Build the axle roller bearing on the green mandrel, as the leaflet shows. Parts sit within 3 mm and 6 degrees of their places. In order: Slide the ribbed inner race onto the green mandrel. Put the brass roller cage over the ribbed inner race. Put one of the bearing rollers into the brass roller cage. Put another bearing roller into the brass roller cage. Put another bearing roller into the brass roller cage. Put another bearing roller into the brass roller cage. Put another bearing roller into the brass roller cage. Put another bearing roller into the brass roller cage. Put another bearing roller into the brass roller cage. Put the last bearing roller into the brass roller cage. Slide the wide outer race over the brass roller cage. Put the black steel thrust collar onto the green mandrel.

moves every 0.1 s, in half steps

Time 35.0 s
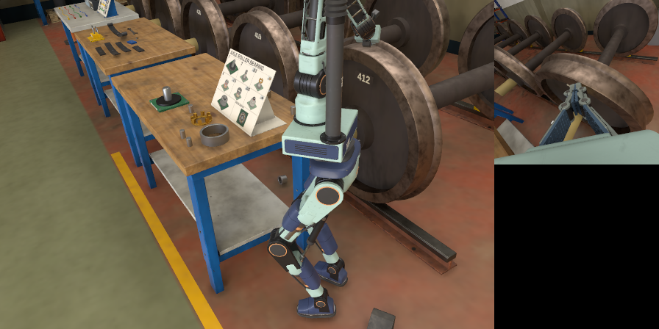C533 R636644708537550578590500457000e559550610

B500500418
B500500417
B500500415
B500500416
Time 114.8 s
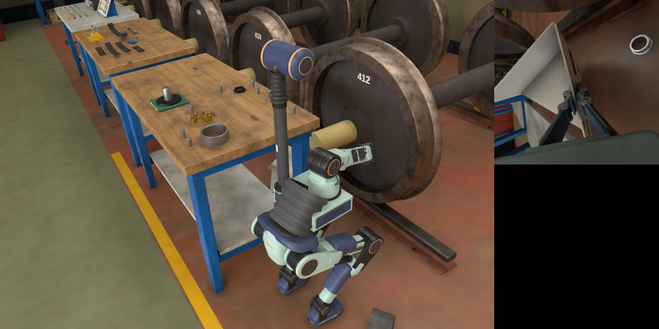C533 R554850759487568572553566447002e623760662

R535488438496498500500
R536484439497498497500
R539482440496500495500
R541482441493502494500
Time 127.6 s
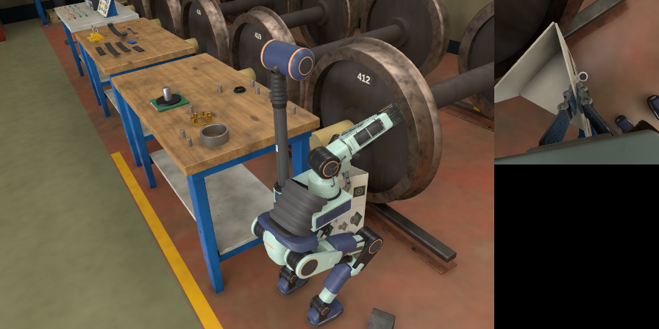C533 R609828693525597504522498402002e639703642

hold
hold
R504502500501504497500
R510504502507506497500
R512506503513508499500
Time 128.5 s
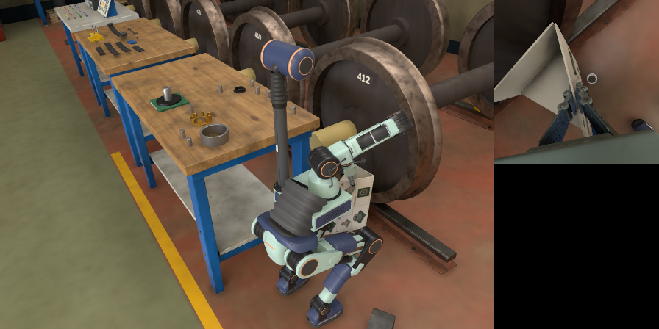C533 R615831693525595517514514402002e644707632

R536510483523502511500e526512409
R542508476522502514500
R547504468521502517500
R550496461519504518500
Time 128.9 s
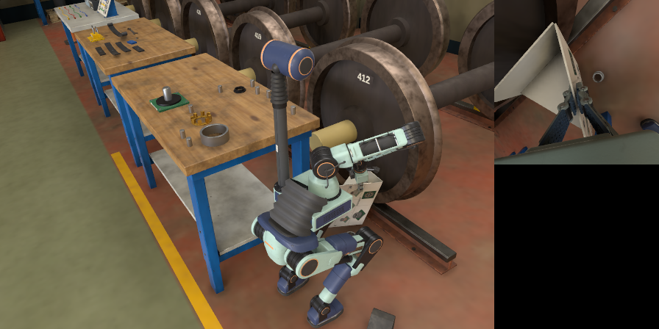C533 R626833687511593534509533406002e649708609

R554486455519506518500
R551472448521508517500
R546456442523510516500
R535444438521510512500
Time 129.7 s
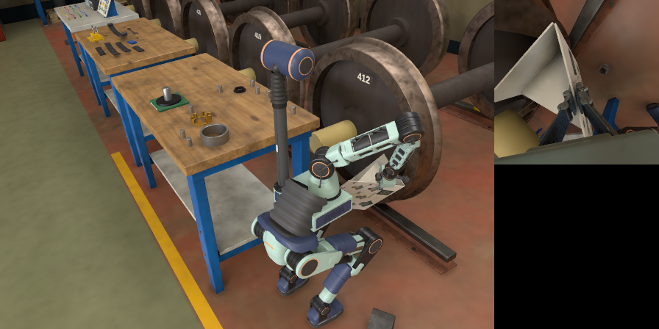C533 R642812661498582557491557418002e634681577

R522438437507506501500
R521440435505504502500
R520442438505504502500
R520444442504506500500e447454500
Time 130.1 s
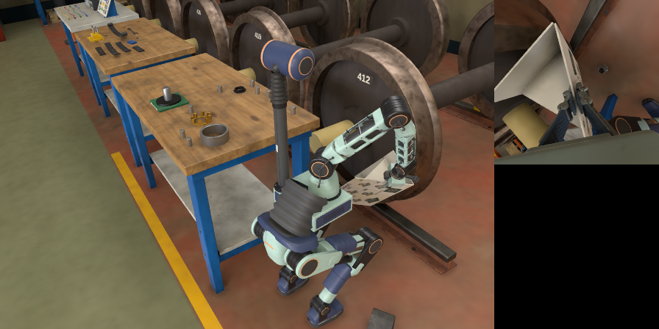C533 R646800649498580560488560421002e620665578

R521444444504506500500e450460497
R518446448503506503500e454466501
R518448448503506503500
R514454454
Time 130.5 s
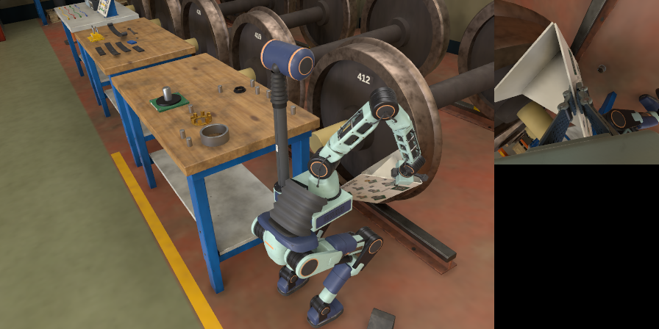C533 R651787635499579562484561422002e609657579

R512456455503504501500
R510460460503504501500
R509464463502504499500
R507470468502504499500
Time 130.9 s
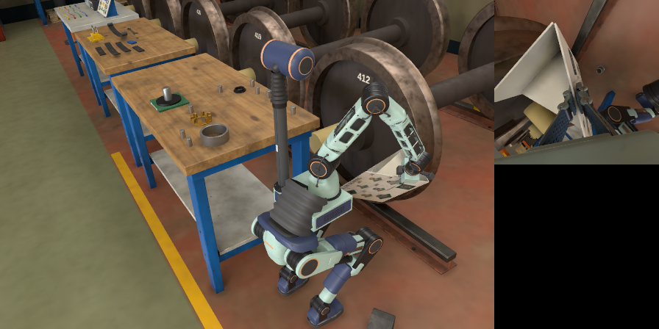C533 R653779627501579562482561423002e602652580

R505476473
R503484483
hold
hold
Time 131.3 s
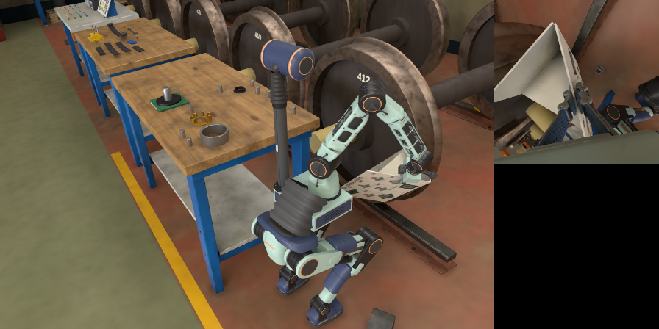C533 R653776624502579562481561423002e599650581

hold
R500500500503500503500
hold
R500498500504500500500
hold
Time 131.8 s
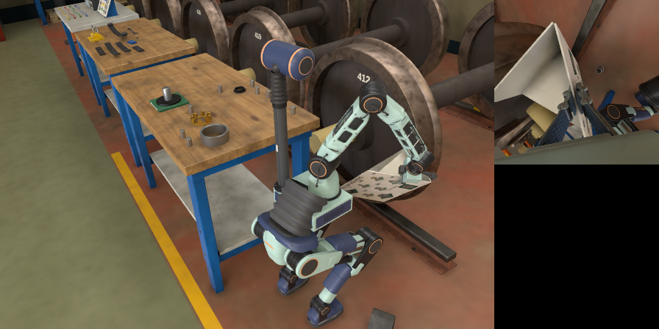C533 R653776624501578562480561423002e600651580

hold
hold
R500496500
R500488500e500492496
R500480500e502482495
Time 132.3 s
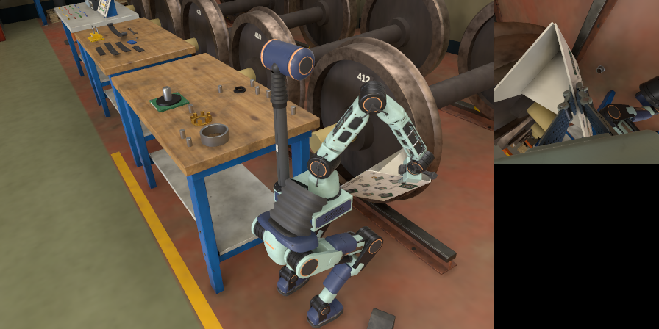C533 R653775624501578563481562424002e600650580

R500474500e502476495
R500470500e502470495
R500462500e501464497
R500454500e499460498
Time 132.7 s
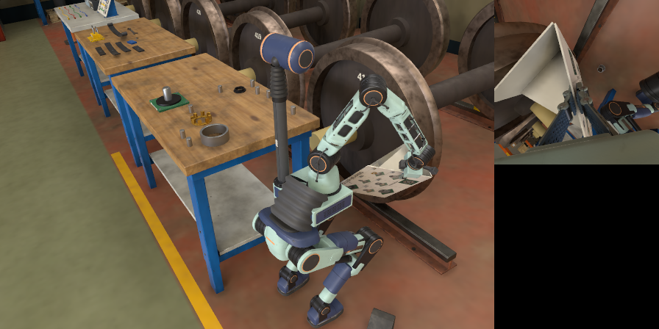C533 R653768624501578563481562424002e600643581

R500450500e494456501
R500452500e496458500
R500456500e499460498
R500458500e502460495
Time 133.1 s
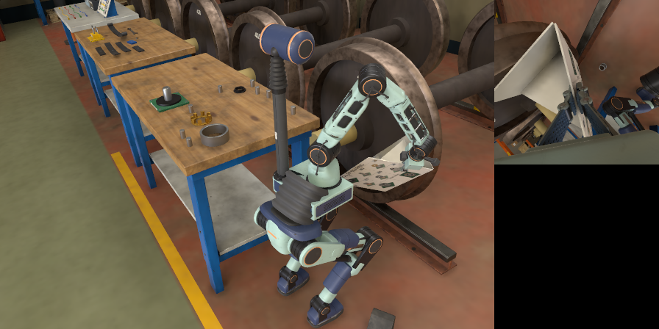C533 R653758624501578563481562424002e598634581

R499460498e504462494
R499460498e502462495
R500458500e501462497
R500460500e501462497
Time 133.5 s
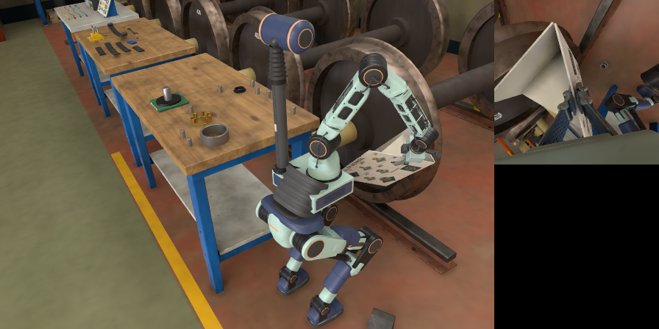C533 R653749624501578563481562424002e599625581

R500458500e501460497
R500460500e502462495
R500460500e502464495
R500460500e502462495
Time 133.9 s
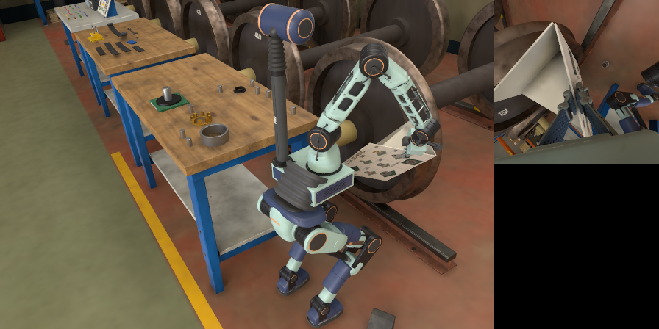C533 R653741624501578563481562424002e598616581

R500456500e501460497
R500458500e501460497
R500460500e502462495
R500460500e502462495
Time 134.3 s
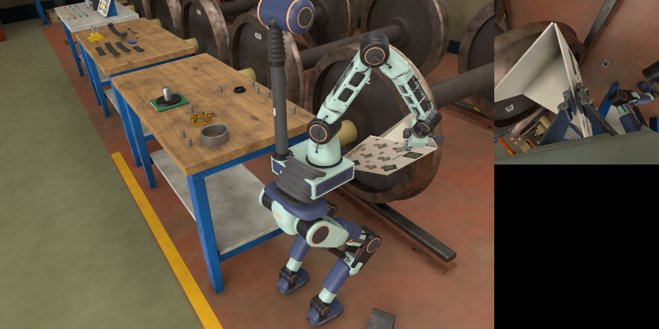C533 R653733624501578562481562424002e598607581

R500460500e502462495
R500460500e502462495
R500458500e501462497
R500458500e501462497
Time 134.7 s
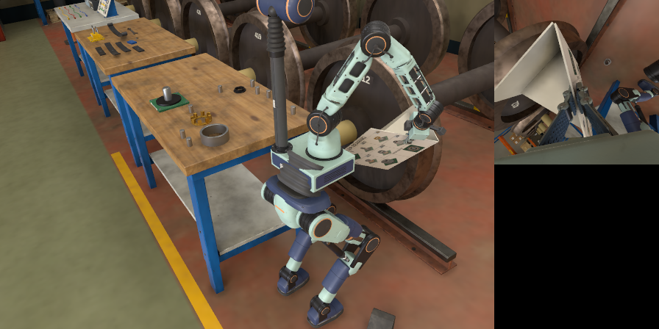C533 R653723624501578563481562424002e598598581

R500460500e503462497
R500460500e502462495
R500460500e502462495
R500458500e501462497
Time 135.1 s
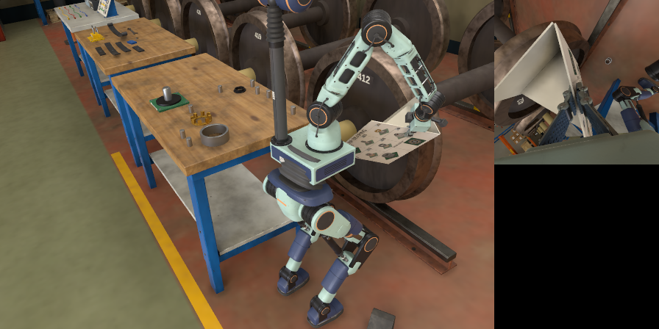C533 R653714624501578563481562424002e599590581

R500460500e502462495
R500458500e500460496
R499460498e501462497
R499460498e501462497
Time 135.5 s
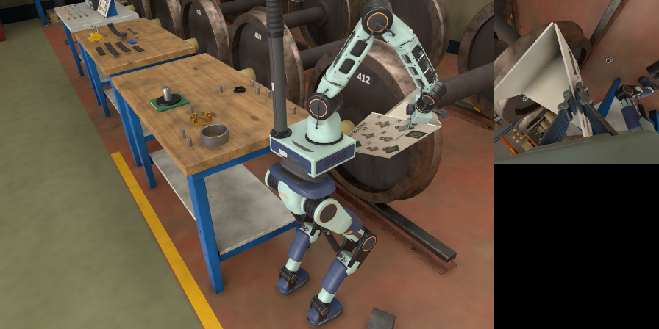C533 R653705624501578563481562424002e598581581

R500460500e502464495
R500460500e502462495
R500460500e502462495
R500462500e502464495
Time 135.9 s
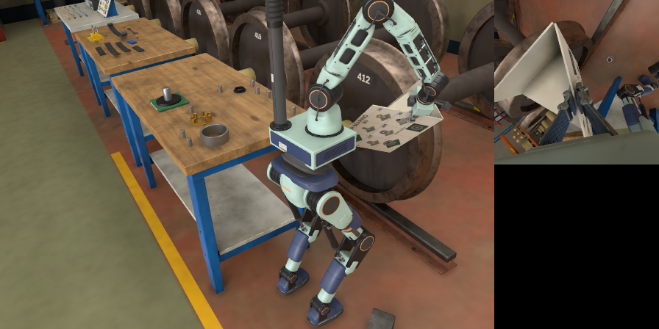C533 R653697624501578563481562424002e599572581

R500460500e501462497
R500462500e503464497
R500468500e507466492
R500476500e510472489
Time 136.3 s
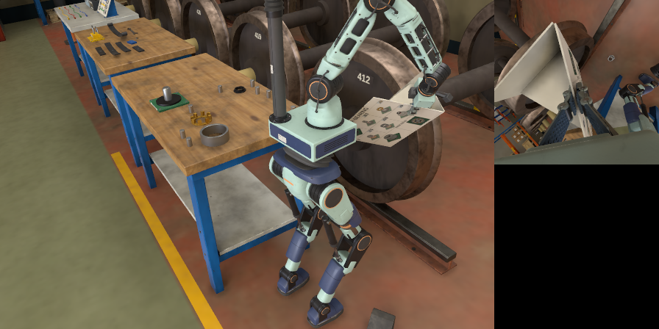C533 R653689624501578562481562424002e599564581

R500482500e507482490
Re502492495
hold
R498496501
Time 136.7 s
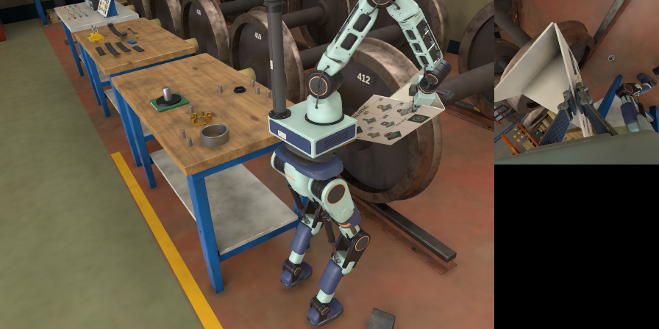C533 R653687624501578563481562424002e600561580

hold
hold
hold
R501490488
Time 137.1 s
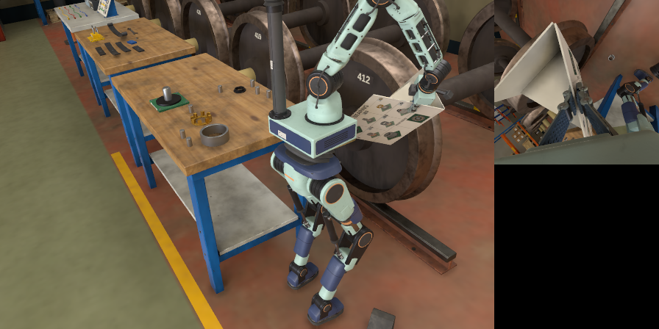C533 R653687624501578563481562424002e600561580

R503480477
R505470463500502500500
R506464455
R505468458500502500500
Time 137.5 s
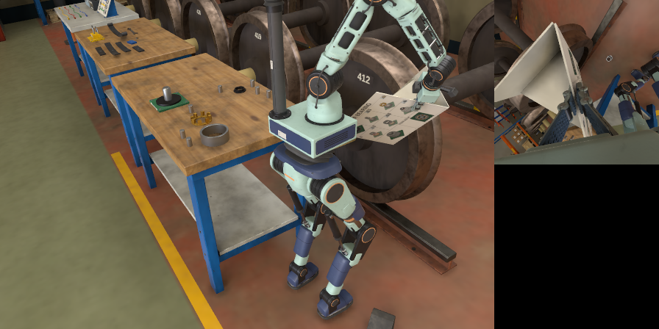C533 R654682618501579562480561423002e596559581

R504478470500502500500
R502486479
R501490488500500500500
hold
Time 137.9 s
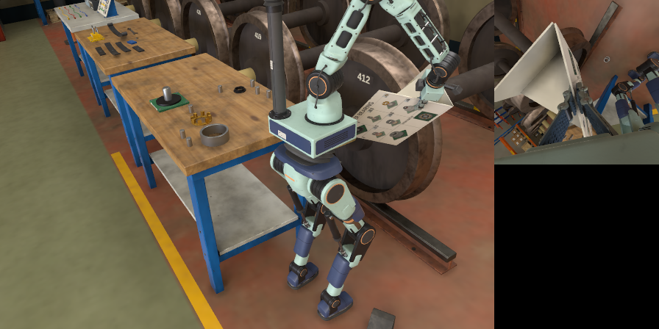C533 R655678611502580560480559422002e594558582

R500496500502500499500
hold
hold
hold
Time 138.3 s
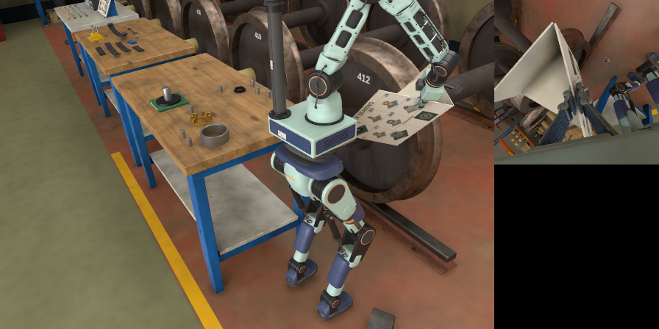C533 R655677611502580560480559422002e593558582

B498500500
B491501500
B482501500
R497498497 B472502500
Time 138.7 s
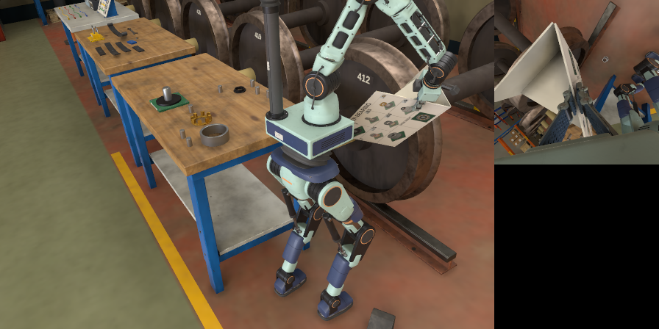C533 R650678609502580560480559422002e590558580

B464502500
B455503500
B449503500
B443503500
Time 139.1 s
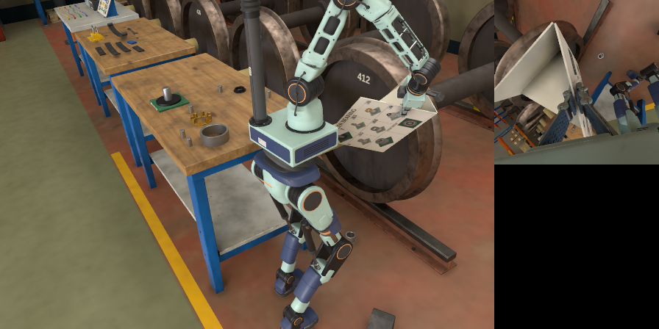C533 R632678598502580560480559422002e574558571

B439503500
B435504500
B433504500
B433504500
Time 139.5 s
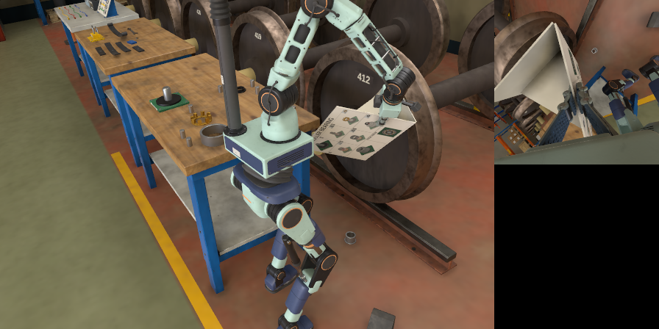C533 R608678584502580560480559422002e549558556

R500498500 B433504500
B435504500
B439504500
B443504500
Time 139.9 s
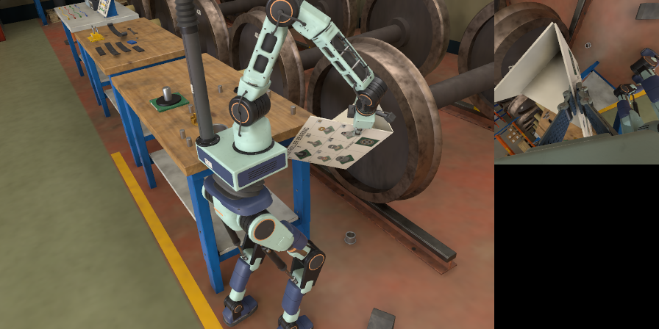C533 R586678571502580560480559422002e524558542

B449503500
B457502500
B464502500
B473502500
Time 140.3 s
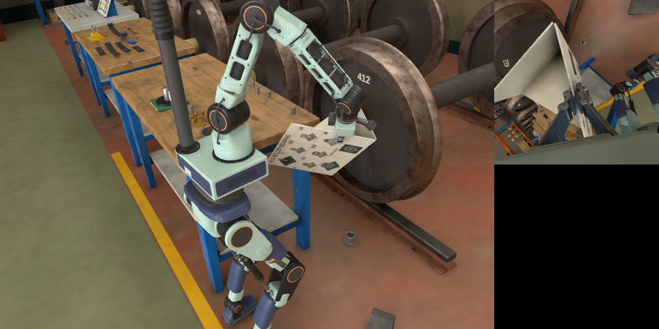C533 R567677560503580560480559422002e507558532

B482501500
B492501500
hold
hold
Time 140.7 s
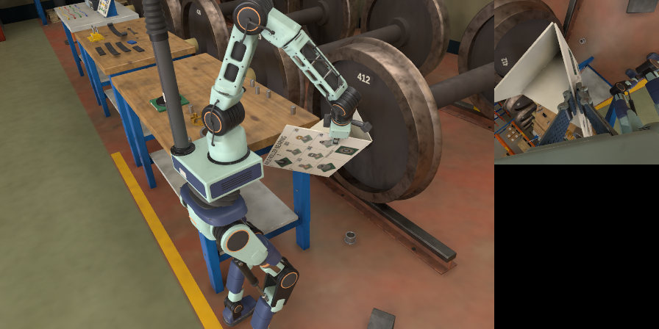C533 R564678559502580560480559422002e503558530

hold
hold
hold
R498492501504496494500
R497486503505492487500
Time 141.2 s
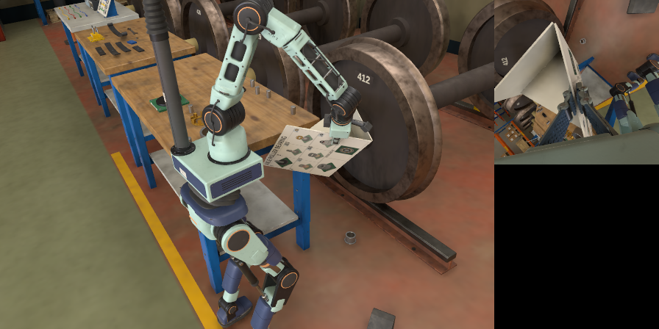C533 R564677559503580561482560422002e502558530

R496478506506488480500
R496474511508484474500
R494470511509482472500
R493470514508480470500
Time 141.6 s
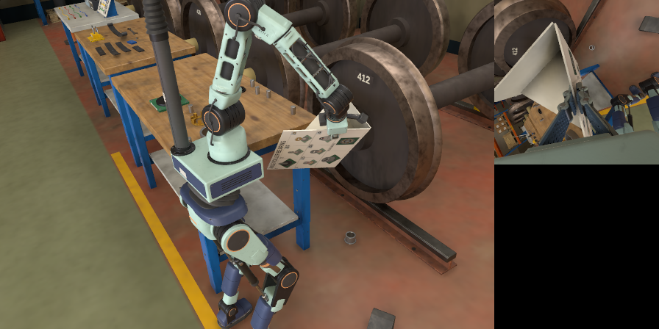C533 R564672561511576564503564424002e496555532

R496472515507480468500
R497474517507480468500
R497474517506480471500
R499474518505478469500
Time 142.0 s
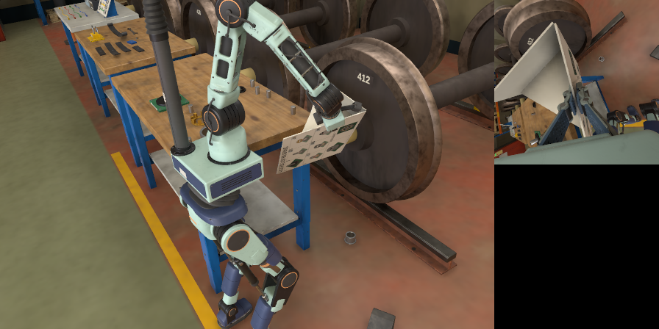C533 R563667564519570569527564428002e491553535

R498476521507478468500
R501476522507480468500
R499476522505480469500
R499478522505480469500
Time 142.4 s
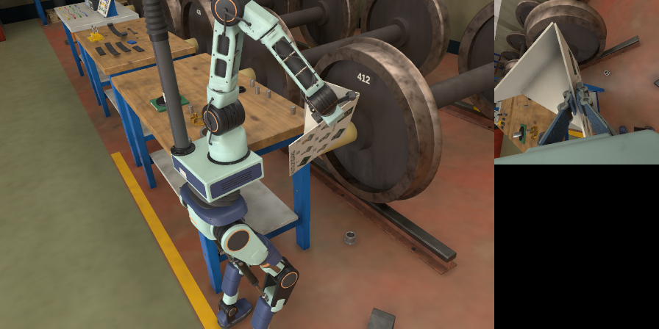C533 R563661568524563574553555436002e489553536

R500480524505480469500
R501480526504480470500
R499480527503480468500
R499480527505480467500
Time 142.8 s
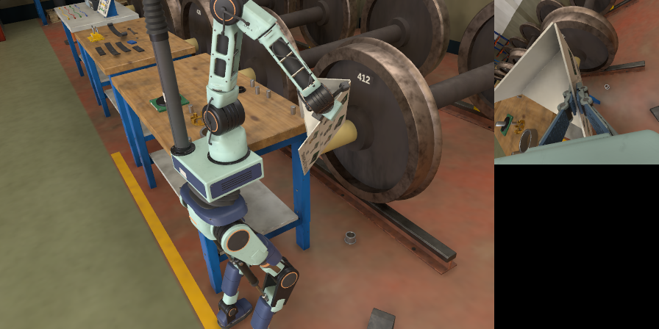C533 R563657574527556579574540446002e488552537

R500480529505480469500
R498482529504482470500
R499484531505482467500
R499484531505480467500
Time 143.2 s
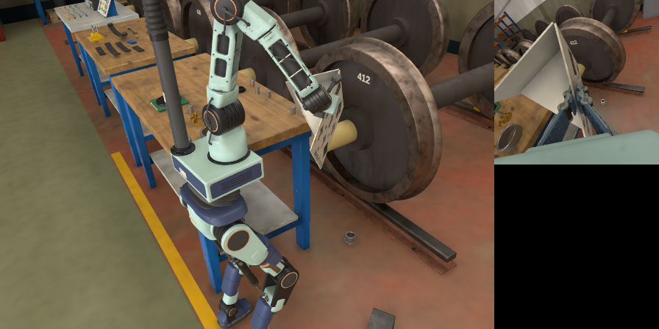C533 R563653581528546584590517460002e489553537

R499484531505480467500
R499482531505482467500
R499484531505482469500e509502485
R499484531505482467500e512504483
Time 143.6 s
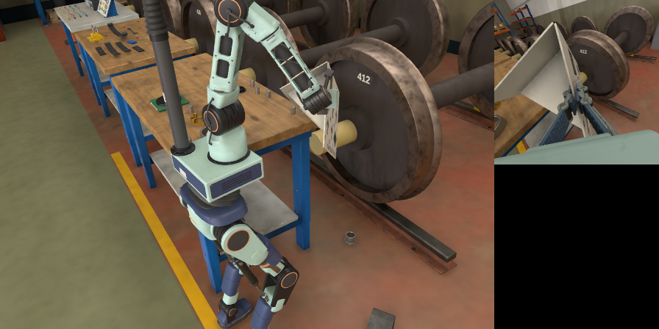C533 R562650589526538589596494474002e491553535

R499484531505482467500e513502485
R496486535505482467500e517504484
R496486535506484466500e517506484
R494486534506484466500e517508484
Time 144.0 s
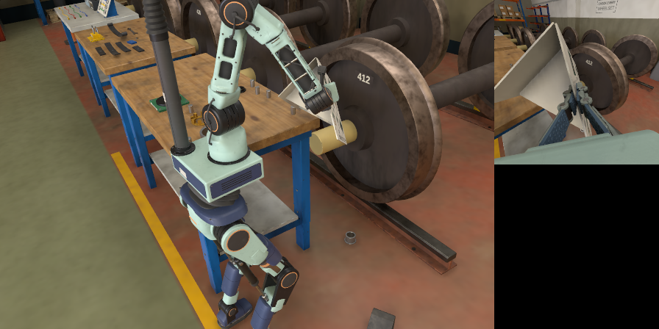C533 R562647596523530593594469487002e494554533

R492488535506484466500e518508483
R493490536505482467500e523506483
R489490538506482466500e525508482
R485492540506482466500e525508482
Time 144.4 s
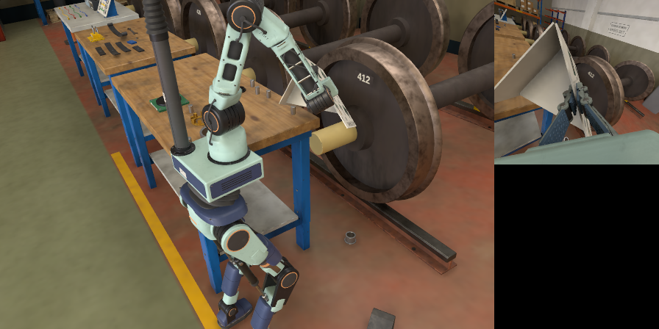C533 R560644604517522596584446497002e498556530

R481494540506482466500e526510484
R479494540506482466500e526510486
R475496542506482466500e526514486
R472498544507482468500e528514485
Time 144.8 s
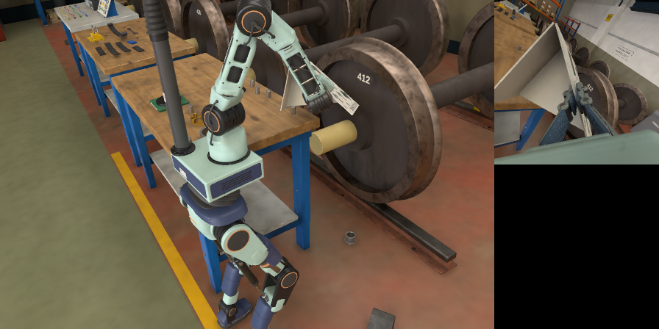C533 R555644614509516598567426506002e503559528

R469500543507480468500e533514485
R468500541507482468500e533516489
R466502542508482465500e533514491
R464504541509482467500e535516490
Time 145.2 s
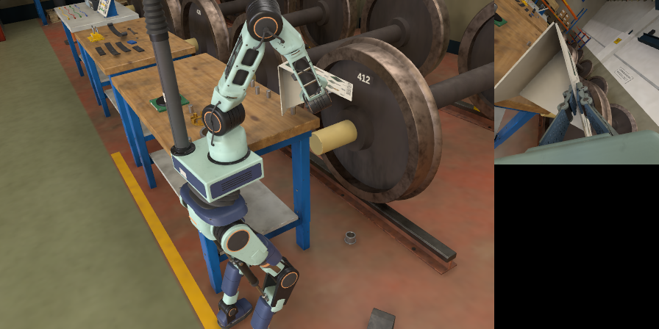C533 R548644623499511599544411510002e510562527

R461506540507480468500e534518493
R461508540507480468500e533516496
R460508538509482467500e534516498
R459510536509482467500e535518499
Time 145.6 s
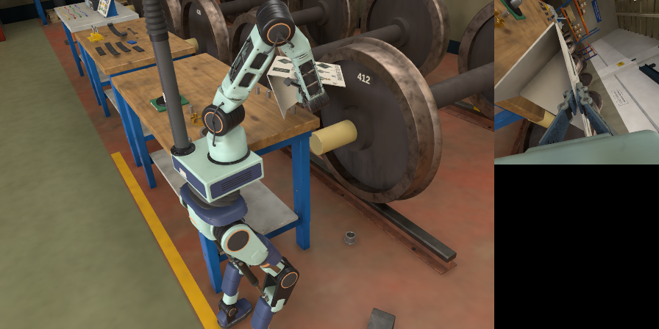C533 R540646631488509599522403511002e517566527

R457512535509482467500e536518501
R457514535509482467500e535518504
R456516533509482467500e535520504
R457518531509482467500e536522506
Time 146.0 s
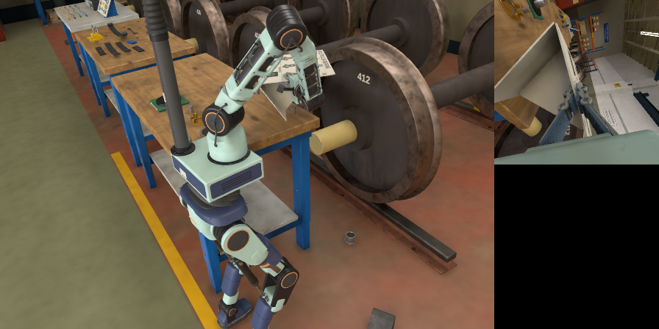C533 R530649640475508597492401507002e524570529

R458520528511484466500e537524509
R458520528512484468500e535522510
R455524527512482468500e538526516
R457526526512482468500e536526516
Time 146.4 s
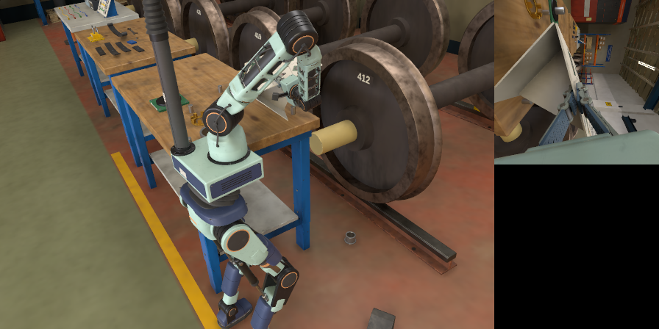C533 R520654646464509593467405497002e532575533

R459528525512482468500e536528516
R456528525514482467500e535528519
R457532522514484467500e535530519
R459534521512484468500e533528518
